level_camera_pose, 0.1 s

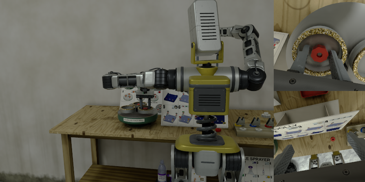R 449 212 1705, 0 100 1, 99 0 -17, 110. L 41 475 1656, 0 100 0, -97 0 26, 40. Base. Camera 594, -1 21 98, 100 3 0
R612553676500600501599500483110 L510619664500600500403500526040 B500500500

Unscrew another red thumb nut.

L510619664500600500403500526000
